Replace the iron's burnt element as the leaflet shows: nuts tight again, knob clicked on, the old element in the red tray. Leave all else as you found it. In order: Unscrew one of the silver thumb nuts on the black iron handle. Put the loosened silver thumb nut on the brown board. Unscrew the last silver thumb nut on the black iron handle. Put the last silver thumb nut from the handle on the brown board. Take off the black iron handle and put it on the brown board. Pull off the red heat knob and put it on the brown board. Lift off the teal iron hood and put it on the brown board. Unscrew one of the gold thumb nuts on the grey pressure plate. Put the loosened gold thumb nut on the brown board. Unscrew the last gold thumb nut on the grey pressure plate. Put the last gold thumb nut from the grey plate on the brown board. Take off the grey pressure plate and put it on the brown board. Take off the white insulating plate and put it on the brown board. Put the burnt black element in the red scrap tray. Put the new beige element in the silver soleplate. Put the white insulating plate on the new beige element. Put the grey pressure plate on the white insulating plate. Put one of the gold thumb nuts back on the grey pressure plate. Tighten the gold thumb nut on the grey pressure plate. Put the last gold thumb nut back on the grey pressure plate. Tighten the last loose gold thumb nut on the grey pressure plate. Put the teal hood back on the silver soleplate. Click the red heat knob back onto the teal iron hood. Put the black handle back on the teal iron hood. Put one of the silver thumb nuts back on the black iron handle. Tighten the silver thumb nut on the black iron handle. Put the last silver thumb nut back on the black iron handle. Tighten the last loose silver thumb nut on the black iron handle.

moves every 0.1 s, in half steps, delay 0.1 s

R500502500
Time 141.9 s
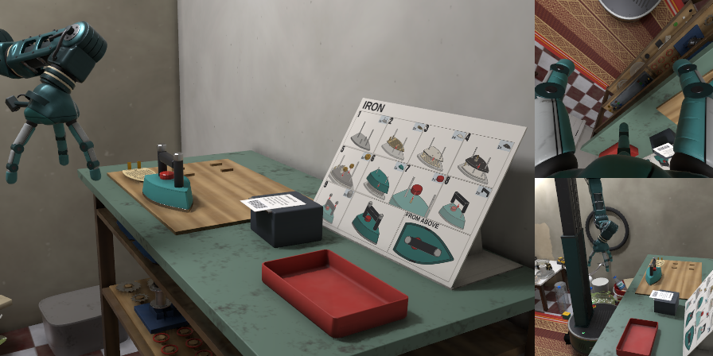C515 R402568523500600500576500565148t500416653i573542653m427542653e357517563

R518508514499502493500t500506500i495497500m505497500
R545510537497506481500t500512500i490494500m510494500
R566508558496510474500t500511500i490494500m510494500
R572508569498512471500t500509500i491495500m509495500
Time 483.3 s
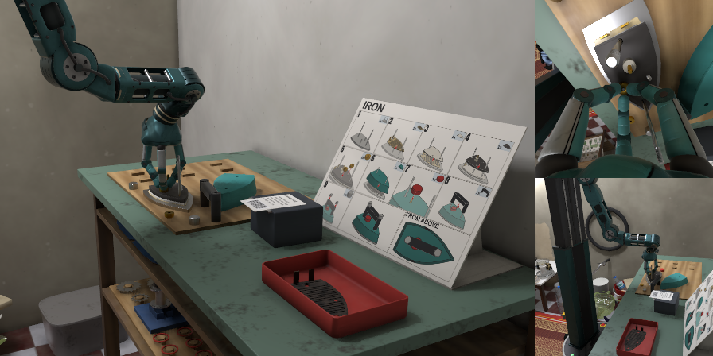C515 R441593588500600500593500464011t500487653i512507652m488507653e406522542

R501522498498590499500
R501522498498622499500
R501520498499622502500
R501510498500590500500t500498501
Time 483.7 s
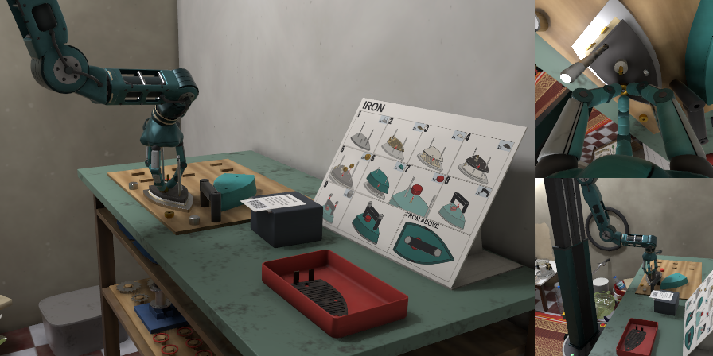C515 R441593588500600500568500427011t500487652i512507652m488507653e401524538

R500500500500542500500
R500500500500472500500
R500502500500414500500
R502504501500384500500
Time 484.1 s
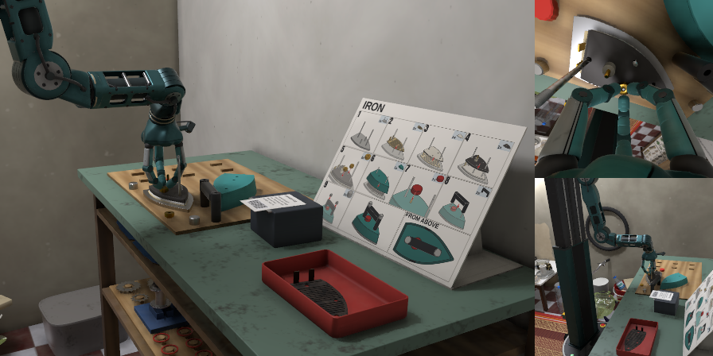C515 R441593588500600499544499410012t500486653i512507653m488507653e396525534

R502506501502382501500t500501500
R500516500501414503500
R499524502499460502500
R500522500498532499500
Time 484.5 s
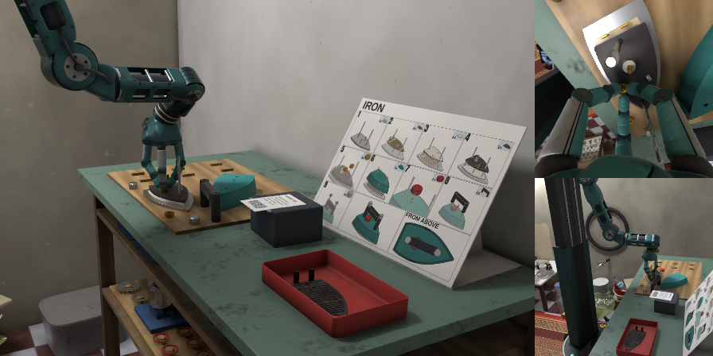C515 R441593588500600501593500464011t500487652i512507653m488507653e406522542

R501522498498590499500
R501522498500622500500t500499501
R501520498500622500500t500498501
R500510500500590500500
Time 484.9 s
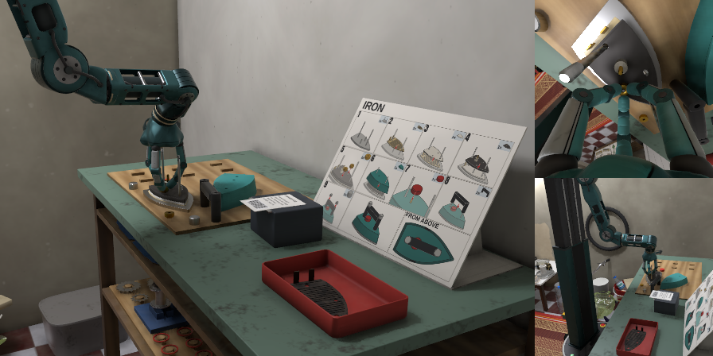C515 R441593588500600500559500419011t500487652i512507653m488507653e398525535

R500500500
R500500500500472500500m501500499
R500502500500414500500
R502504501500382500500t500501500
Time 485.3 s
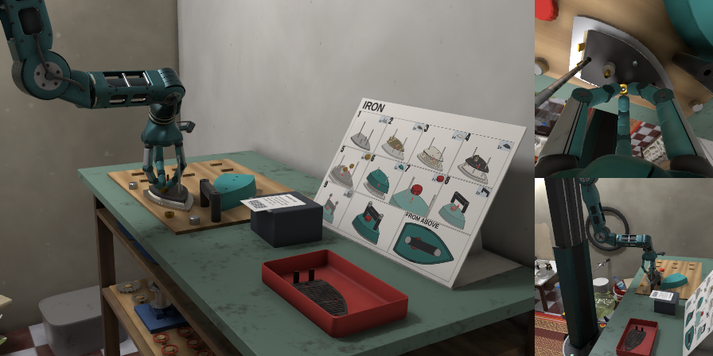C515 R441593588500600500543500410012t500486653i512507653m488507653e396525534

R502506501500382500500m500500501
R500516500499414502500
R499524502499460502500
R500524500500532500500t500499500
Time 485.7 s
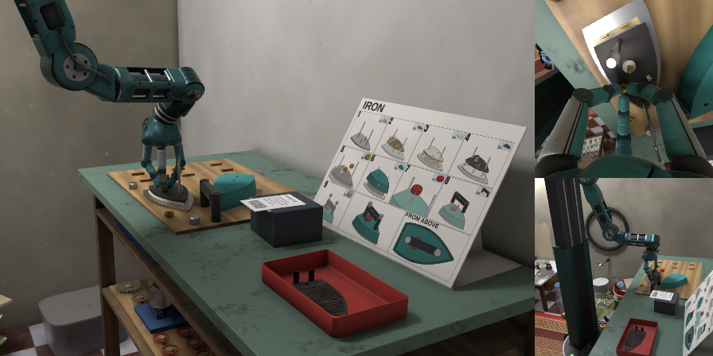C515 R441593588500600500593500464010t500487652i512507653m488507653e406522542

R501524498500590500500
R501522498500622500500
R500520500499622502500
R500510500499588502500m500500499
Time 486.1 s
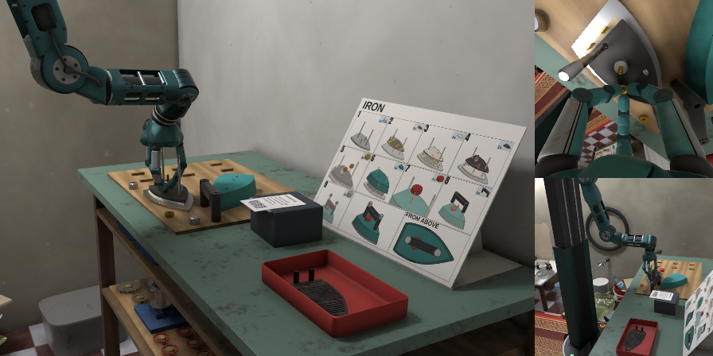C515 R441593588500600500567500426010t500487652i512507653m488507653e401524537

R500500500500542500500t500498502
R500500500501474498500
R500502500501414498500t500499501
R502504501500382500500t500501500m500500501
